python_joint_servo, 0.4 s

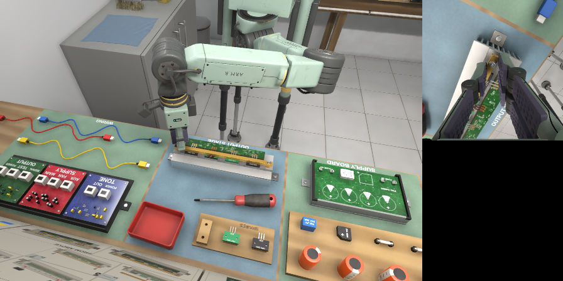R joints -45 105 74 102 71 101 -3, 691 -70 76, 0 0 -100, -85 -53 0, 15. Torso joints 537. Camera 1102 182 622, -61 -24 -75, -36 93 -1
arm.servo_j([-0.790, 1.838, 1.297, 1.787, 1.243, 1.769, -0.052])
arm.gripper.move(0.015)
torso.move(0.537)

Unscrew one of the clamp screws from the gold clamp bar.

arm.servo_j([-0.779, 1.841, 1.306, 1.761, 1.246, 1.771, 0.946])
